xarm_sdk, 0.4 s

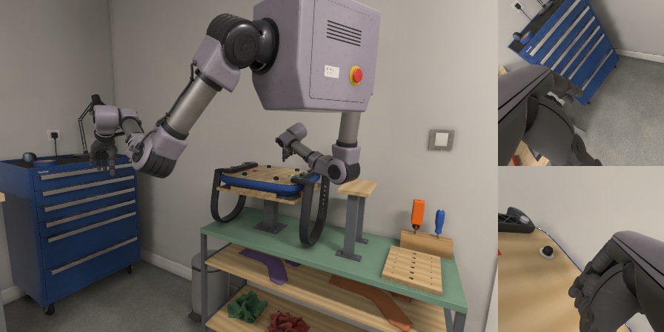R 514 -371 1061, 31 -14 -94, 78 -53 33, 0, tips 21 44 80, 20 47 125, 5 43 75, -11 40 66, -27 38 60. L 592 424 1066, 0 0 -100, -100 0 0, 96, tips 15 12 123, 26 -105 124, 5 -106 125, -16 -106 122, -40 -102 103. Base. Camera -519 555 1263, 81 -55 -17, -56 -83 2
right.set_servo_cartesian([513.7, -371.2, 1061.0, 160.4, -2.9, 56.9])
right.set_gripper_position(0)
right.move_thumb(20.8, 44.3, 80.4)
right.move_index(20.4, 47.2, 124.6)
right.move_middle(5.0, 43.2, 74.7)
right.move_ring(-11.3, 40.1, 66.2)
right.move_little(-27.1, 37.7, 59.6)
left.set_servo_cartesian([592.2, 424.1, 1065.9, -179.9, 0.1, -89.9])
left.set_gripper_position(850)
left.move_thumb(15.0, 12.0, 123.1)
left.move_index(25.9, -105.4, 124.4)
left.move_middle(5.0, -106.2, 125.3)
left.move_ring(-16.1, -106.4, 121.7)
left.move_little(-39.7, -102.0, 103.2)
base.move(0.0, 0.0, 0.0)

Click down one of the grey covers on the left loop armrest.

right.set_servo_cartesian([614.1, -358.8, 1061.5, 160.3, -3.2, 67.9])
right.move_thumb(20.8, 43.7, 79.8)
right.move_index(20.2, 47.0, 124.7)
right.move_middle(5.0, 42.7, 75.3)
right.move_ring(-11.1, 40.1, 66.1)
right.move_little(-27.0, 37.7, 59.5)
left.set_servo_cartesian([592.3, 424.0, 1065.8, -180.0, 0.0, -89.9])
left.move_thumb(15.0, 11.9, 123.1)
